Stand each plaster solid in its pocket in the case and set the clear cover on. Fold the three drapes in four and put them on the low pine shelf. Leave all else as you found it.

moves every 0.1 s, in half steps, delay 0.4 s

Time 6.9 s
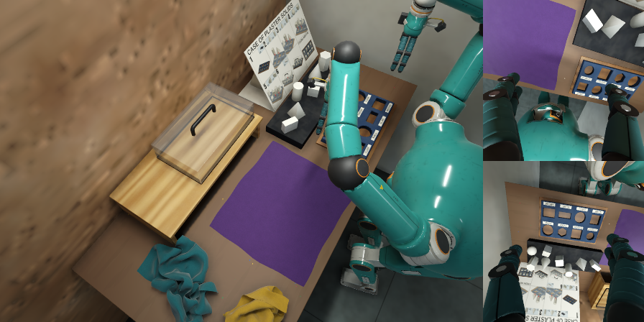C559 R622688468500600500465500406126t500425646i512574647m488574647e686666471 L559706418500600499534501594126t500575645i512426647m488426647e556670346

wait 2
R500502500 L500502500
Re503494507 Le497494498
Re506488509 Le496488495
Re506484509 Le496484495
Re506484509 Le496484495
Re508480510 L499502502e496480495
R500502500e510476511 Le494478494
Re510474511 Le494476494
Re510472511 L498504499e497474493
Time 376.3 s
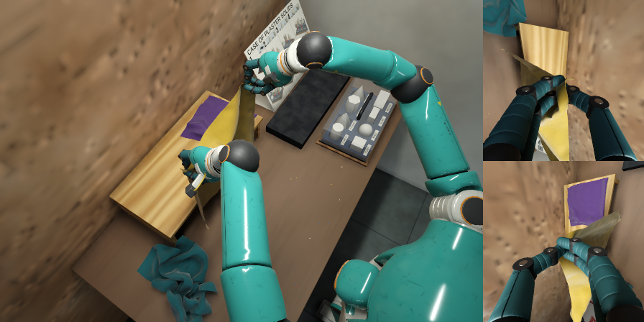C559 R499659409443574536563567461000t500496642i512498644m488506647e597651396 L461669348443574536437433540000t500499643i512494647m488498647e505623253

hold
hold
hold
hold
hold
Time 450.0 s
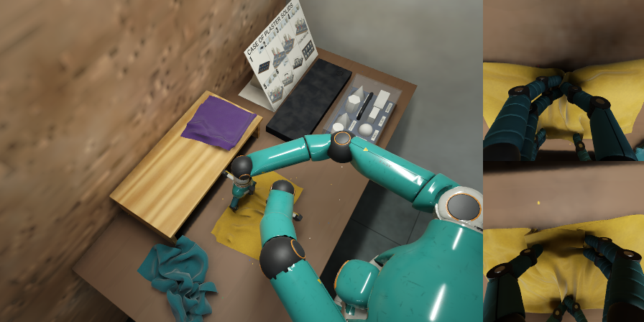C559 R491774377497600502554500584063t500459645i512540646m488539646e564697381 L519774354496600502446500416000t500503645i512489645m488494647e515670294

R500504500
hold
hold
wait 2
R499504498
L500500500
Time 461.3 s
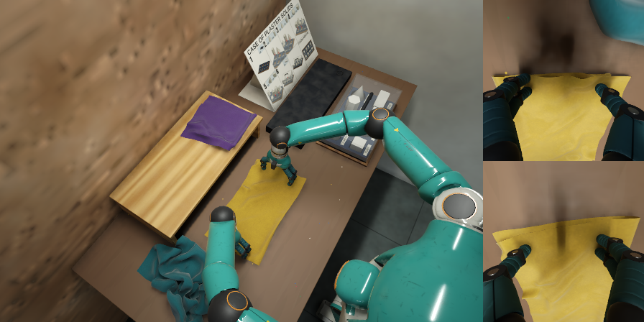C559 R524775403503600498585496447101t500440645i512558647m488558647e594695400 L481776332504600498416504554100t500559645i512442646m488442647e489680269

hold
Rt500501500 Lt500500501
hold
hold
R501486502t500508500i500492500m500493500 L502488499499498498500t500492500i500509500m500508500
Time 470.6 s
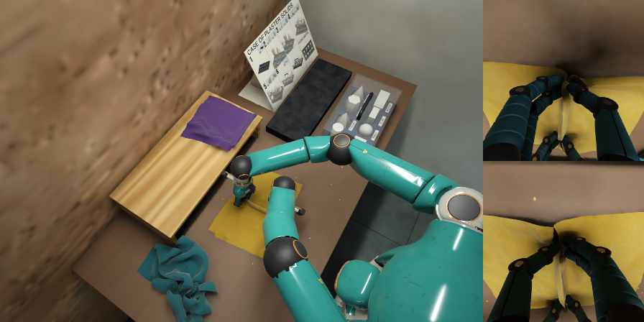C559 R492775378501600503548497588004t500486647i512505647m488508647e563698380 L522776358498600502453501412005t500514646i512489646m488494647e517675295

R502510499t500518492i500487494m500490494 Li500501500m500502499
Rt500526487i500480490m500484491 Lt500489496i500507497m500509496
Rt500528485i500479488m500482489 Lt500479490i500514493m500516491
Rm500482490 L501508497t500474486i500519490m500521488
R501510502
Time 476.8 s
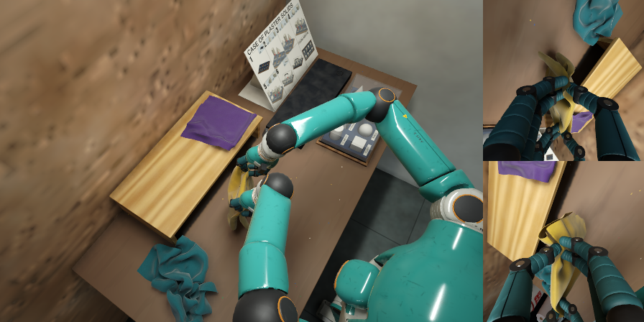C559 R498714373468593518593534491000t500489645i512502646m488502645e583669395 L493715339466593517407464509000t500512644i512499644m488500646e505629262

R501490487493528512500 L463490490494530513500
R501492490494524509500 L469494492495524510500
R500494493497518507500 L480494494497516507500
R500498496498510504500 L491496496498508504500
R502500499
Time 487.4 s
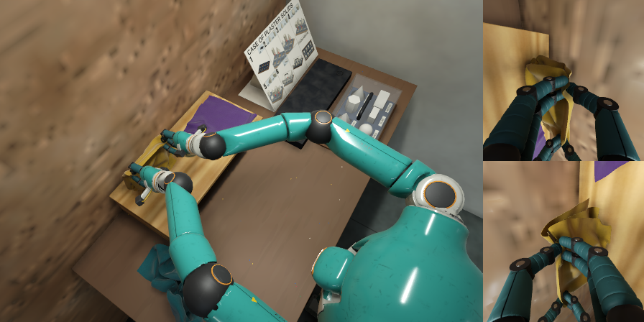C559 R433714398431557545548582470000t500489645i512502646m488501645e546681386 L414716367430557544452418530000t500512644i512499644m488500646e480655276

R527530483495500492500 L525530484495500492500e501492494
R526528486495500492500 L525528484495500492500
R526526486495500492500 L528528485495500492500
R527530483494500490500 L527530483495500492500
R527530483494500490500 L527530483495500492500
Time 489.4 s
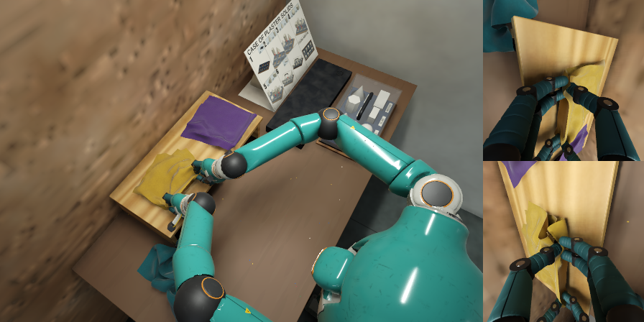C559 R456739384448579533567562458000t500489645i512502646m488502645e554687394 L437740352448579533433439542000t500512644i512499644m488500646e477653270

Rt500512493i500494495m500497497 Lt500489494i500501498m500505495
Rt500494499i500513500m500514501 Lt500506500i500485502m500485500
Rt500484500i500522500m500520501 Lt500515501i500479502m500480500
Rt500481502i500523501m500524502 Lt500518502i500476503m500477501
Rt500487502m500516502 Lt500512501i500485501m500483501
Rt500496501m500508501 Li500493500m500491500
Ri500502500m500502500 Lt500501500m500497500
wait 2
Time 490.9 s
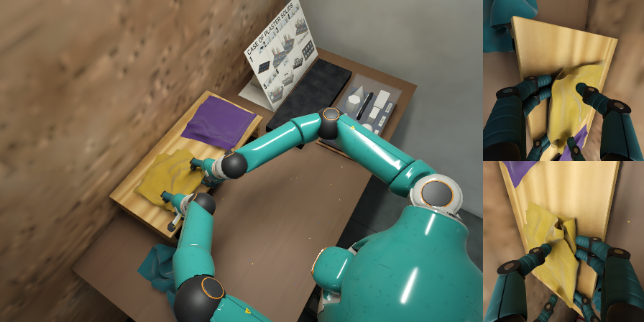C559 R456739384447578534566563458036t500473646i512526647m488526647e554687394 L437740352447578533434438541037t500528645i512474646m488474646e477653270

R512496492 L512496492
R512496492 L514498491
R514498491 L514498491
R514498491 L514498491
R512498492 L512496492
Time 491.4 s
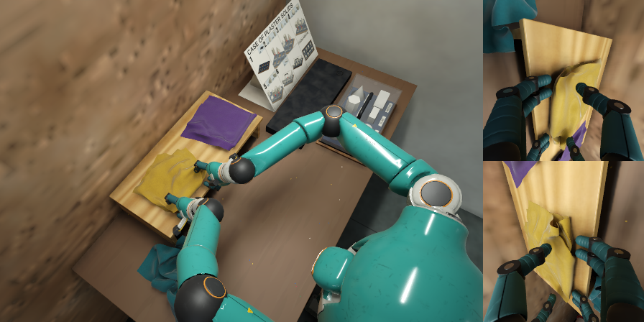C559 R459738382444575535563567460036t500473646i512526647m488526647e557687396 L440740350443574536437433539037t500528645i512474646m488474646e478651270

R510498494 L510498494
R507498496 L507500496
hold
R500500500
hold
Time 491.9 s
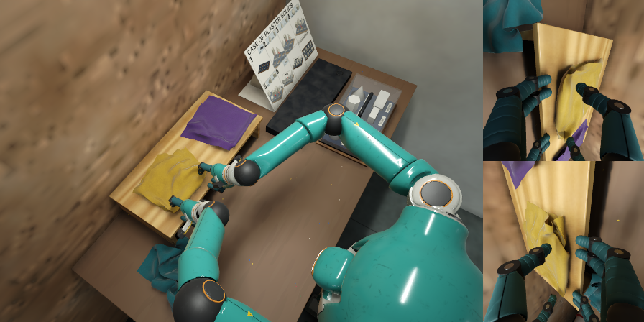C559 R462738380444575535563567461036t500473646i512526647m488526647e558687397 L443739348443574536437433539037t500528645i512474646m488474646e478649268

hold
R508492497 L505492497499500498500
R514484496 L511484491
R521474496499500498500 L515474483498500497500
R526468496497500495500 L518468479497500495500e509466480
R525462498496500493500 L513460480496500493500e511462476
R522460500496500493500 L507460481495500492500e510464475
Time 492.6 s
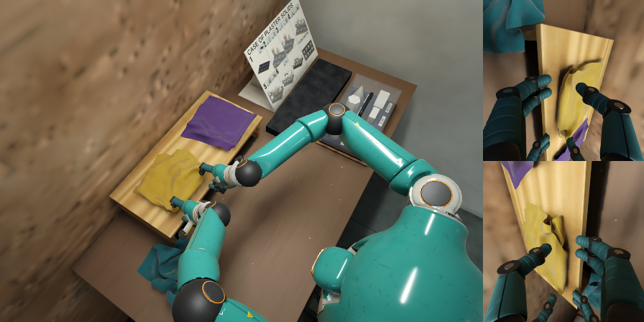C559 R463738379444575535563567460036t500473646i512526647m488526647e559687398 L444739347443574536437433540037t500528645i512474646m488474646e478648267

R518458505495500492500 L503460482495500492500
R514460508495500492500 L501460483495500492500
R510464508496500493500 L501464487496500493500
R508476505497500495500 L501476490497500495500
R504488502 L500488496
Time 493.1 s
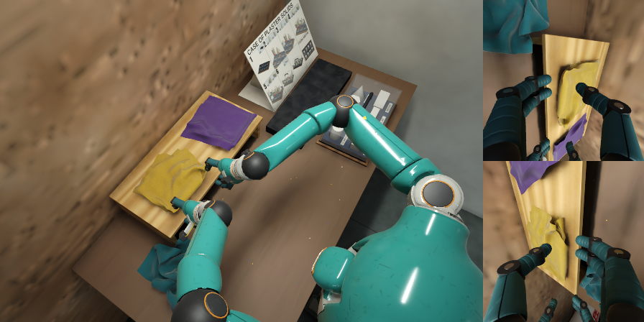C559 R470728378447578533566563459036t500473646i512526647m488526647e563680400 L448729342447578533434438541037t500528645i512474646m488474646e480639261

hold
R500500500
hold
R500500500t500504500i500496500m500496500 L499498498502502499500t500505500i500495500m500495500
R495500508496500498500t500504499i500497500m500498500 L501500490503504493500t500513500i500487500m500486500
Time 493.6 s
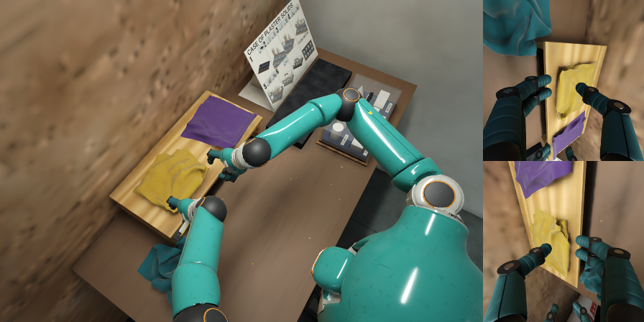C559 R473720379451582530569558456036t500473646i512526647m488526647e564676401 L448721339451582531431443543037t500528645i512474646m488474646e481635256

R490502514491498496500t500511497i500492498m500492498 L502502477507504489500t500517500i500483500m500483500
R485504521483496496500t500503499i500498499m500498499 L501500464513508483500
R479504527479494497500t500507498i500494499m500494499 L502500454518512477500
R479504530478494495500t500496501i500501501m500501501 L504502450519512474500t500502500i500497500m500497500
R479508530478496495500 L506504449517512475500e484522411
R479508530478496495500 L505502452517512475500
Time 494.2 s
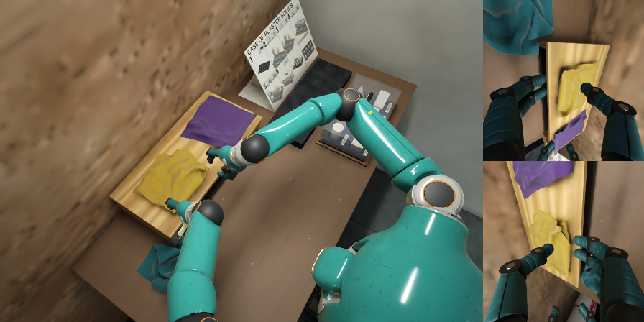C559 R472720381452583527570555455028t500478645i512523646m488523646e565676402 L448721336456583534429445543058t500538645i512463646m488463646e479635252

R478510528478494495500t500498501 L506504454519512474500
R480514525479494497500 L504506455520514475500
R482514523481496500500i500501500 L504506457521514477500
R482514521481496503500 L504506462521512477500
R484518520481496503500 L505506463521514477500
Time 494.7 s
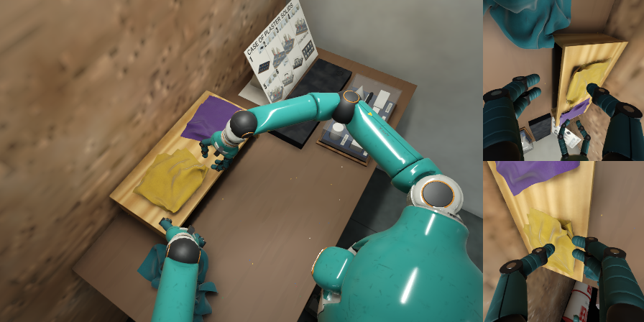C559 R466722388455589506575541448026t500478645i512521646m488521646e565679402 L450722324480583551422455543071t500545645i512456646m488457646e474641227

R484520520481496503500 L505508463521514477500
R483518518482496502500 L504508465521512477500
R486516516487496501500 L503506472517510482500
R490512511489498502500 L503504479513508487500
L502502489507506493500
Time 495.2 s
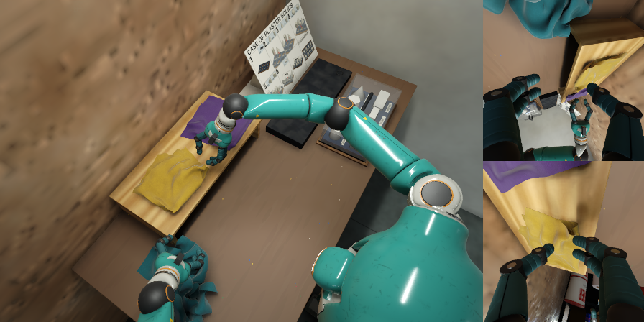C559 R461726394455588486577530444028t500477645i512522646m488521646e561684400 L452723313505573568418465544071t500545645i512456646m488456646e472657205

R499502503
hold
hold
R498506497504500495500
R496512493509500487500
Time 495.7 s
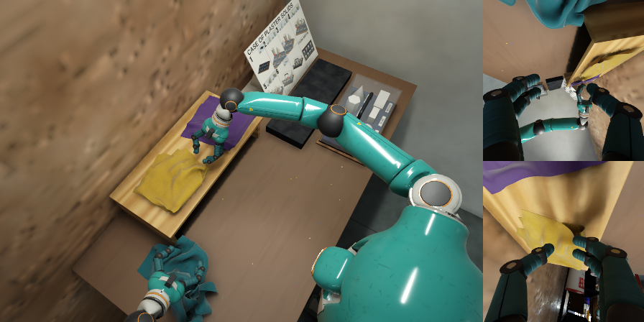C559 R458730397454585474579525443028t500477645i512522646m488521646e558688397 L454724306521561576417471547071t500545645i512456646m488456646e473666197

R494518490514500481500
R494522487518502477500
R494524487520502475500
R494524487520502475500
R494520490516500480500
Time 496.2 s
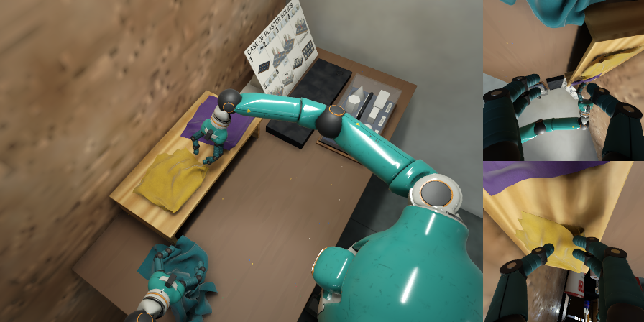C559 R458731396458588477580523444028t500477645i512522646m488521646e555687395 L454724306521561576417471547071t500545645i512456646m488456646e473666197

R496514493512500485500
hold
hold
R500500500
hold
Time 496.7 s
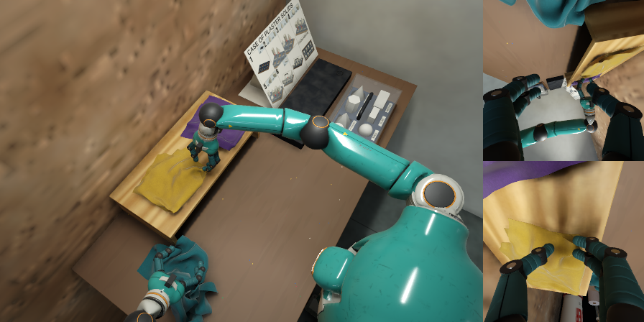C559 R457737393478597492583515446028t500477645i512522646m488521646e543683382 L454724306521561576417471547071t500545645i512456646m488456646e473666197

Rt500504500i500496500m500496500
Rt500505500
Rt500505500i500496500m500496500
Rt500505500i500495500m500496500
Rt500505500m500496500
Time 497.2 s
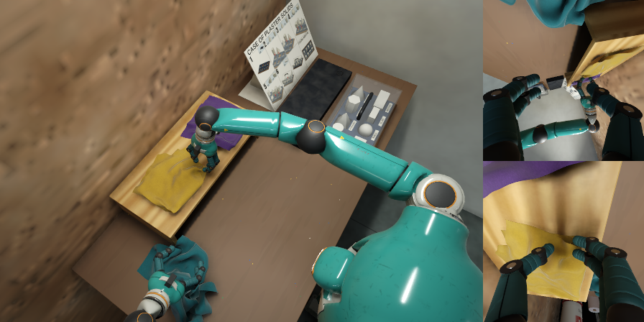C559 R457738393481598495583514447028t500477645i512522646m488521646e541683379 L454724306521561576417471547071t500545645i512456646m488456646e473666197

Rt500505500i500495500m500496500
Rt500505500i500495500m500496500
Rt500505500i500495500m500496500
Rt500505500i500495500m500496500
Rt500505500i500495500m500495500
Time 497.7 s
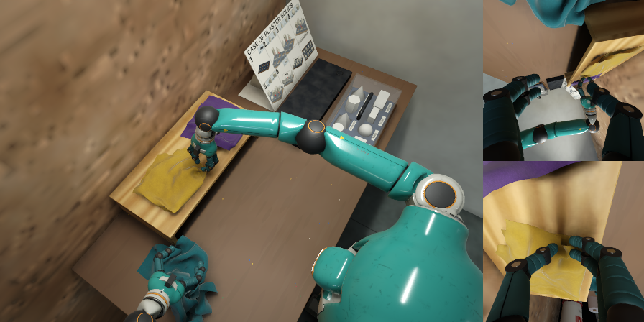C559 R457738393481598495583514447015t500484645i512516646m488516646e541683379 L454724306521561576417471547071t500545645i512456646m488456646e473666197

Rt500505500i500495500m500495500
Rt500505500i500495500m500495500
Rt500505500i500495500m500495500
Rt500504500i500495500m500495500
Ri500494500m500495500
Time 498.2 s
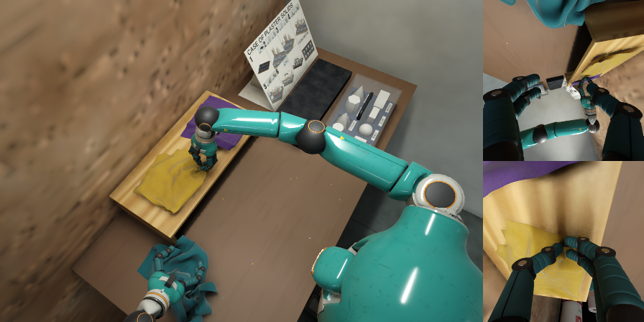C559 R457738393481598495583514447001t500492645i512509647m488510646e541683379 L454724306521561576417471547071t500545645i512456646m488456646e473666197

Ri500497499m500498499
Rt500513494i500490495m500491496
Rt500522488i500483491m500484492
Rt500527483i500479488m500480489
hold
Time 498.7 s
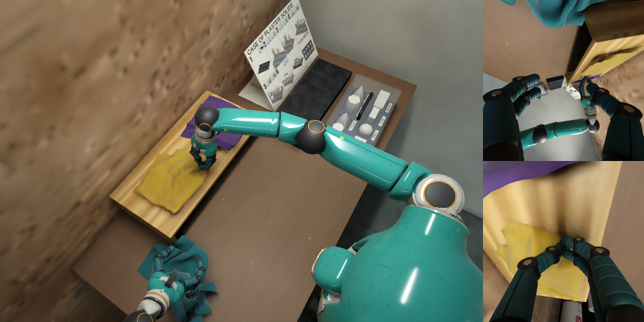C559 R457738393481598495583514447000t500496647i512505648m488505647e541683379 L454724306521561576417471547071t500545645i512456646m488456646e473666197

hold
hold
Rt500522485
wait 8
R502492499503500501500
R503484498504500502500
R503474498503500505500
R503468498502502506500
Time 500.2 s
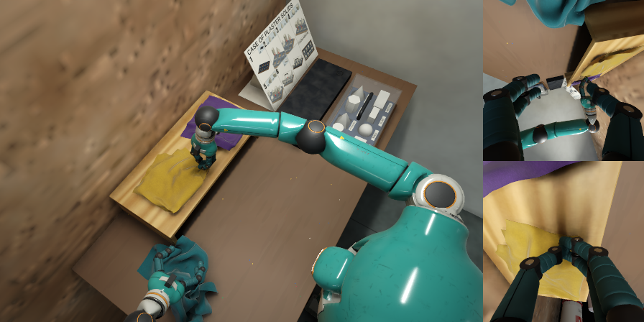C559 R457738393481598495583514447000t500501644i512502646m488502646e541683379 L454724306521561576417471547071t500545645i512456646m488456646e473666197

R503464498503502505500
R502464496503500505500
R502464496503500505500
R503466498503500505500t500494501i500502500m500502501
R503472498503500505500
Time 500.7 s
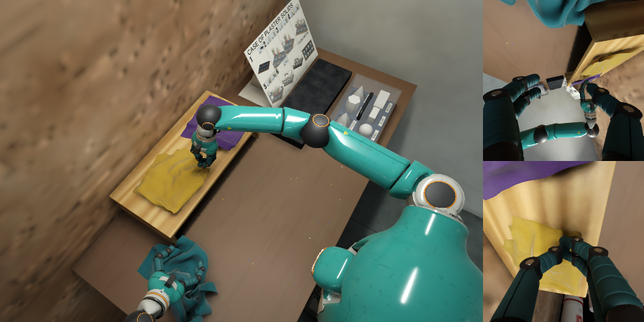C559 R457733393478597498583518447000t500501644i512502646m488502646e544680384 L454724306521561576417471547071t500545645i512456646m488456646e473666197

R503480498
Rt500500499i500499499m500499499
Rt500504498i500497498m500497498
R500500500t500502499i500498499m500498499
Rt500501500i500499500m500501500
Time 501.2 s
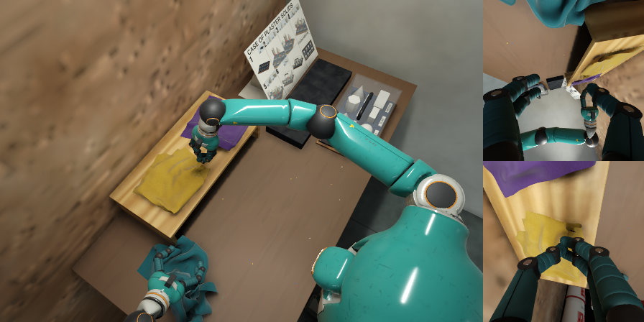C559 R458724392473596501582524447000t500497645i512503647m488503647e548676388 L454724306521561576417471547071t500545645i512456646m488456646e473666197

Rt500499500i500500501
Ri500499500
Ri500500499
hold
Rt500501500
Ri500499500m500499500
R499502498t500500499i500501500m500501500
R501506497501500497500t500493501i500507501m500507501
R502512496500500493500t500484501i500515501m500516501
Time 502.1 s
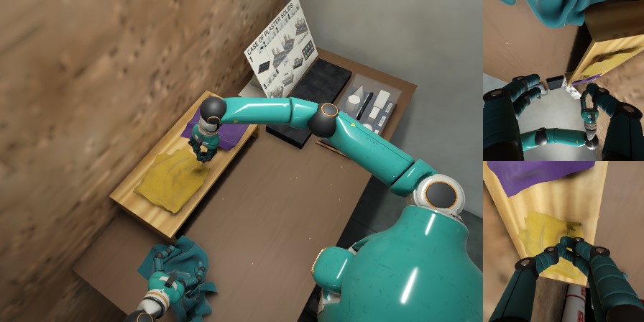C559 R458722392473596501581524447000t500496644i512504646m488503646e548675388 L454724306521561576417471547071t500545645i512456646m488456646e473666197

R501518494501500490500t500481501i500516500
R500522493501502487500t500486500i500514500m500514500
R502522492500502486500i500508500m500508500
R502522492501500487500
R503522493501500487500
R501522494500500488500t500501500i500499500m500499500
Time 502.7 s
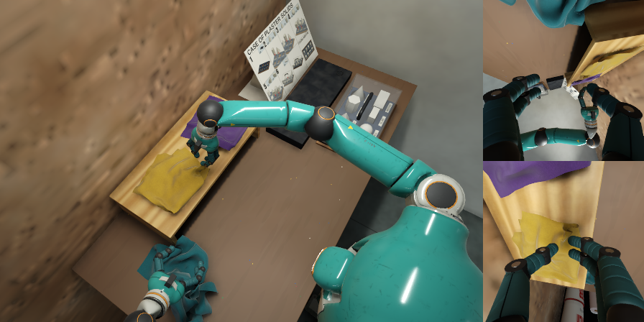C559 R459726391478598502583519447019t500481645i512517646m488517647e546676386 L454724306521561576417471547071t500545645i512456646m488456646e473666197

R502522496502500492500i500499500
R501524497501500494500
R500526500
R500526500501500497500
R500524500502500496500m500501500
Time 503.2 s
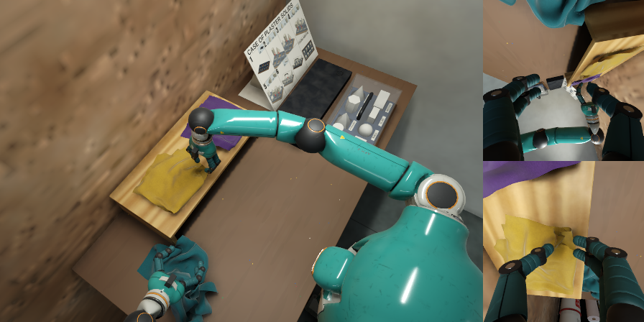C559 R460732389490600502584509447029t500477645i512522646m488522647e539678377 L454724306521561576417471547071t500545645i512456646m488456646e473666197

R500520500502500496500
R500516500501500497500
R500512500
hold
hold
